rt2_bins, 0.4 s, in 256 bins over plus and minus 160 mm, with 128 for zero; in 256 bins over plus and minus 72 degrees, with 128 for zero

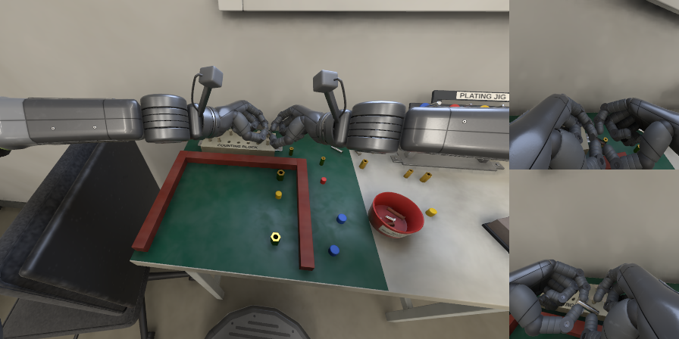R 521 23 103, 0 77 -64, 100 1 0, 9, tips 18 30 106, 18 63 108, 7 44 72, -10 41 61, -21 39 56. L 521 27 112, 4 -79 -61, -100 -3 -2, 0, tips 18 -35 106, 19 -53 108, 6 -43 64, -10 -41 57, -22 -41 52. Base. Camera 161 10 407, 64 9 -76, 12 -99 -2

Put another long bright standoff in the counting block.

0 128 125 126 128 128 128 232 128 128 128 128 129 128 128 128 129 128 128 130 128 128 130 129 131 130 128 128 128 255 128 128 128 128 128 128 128 127 128 127 127 127 128 128 128 128 128 128
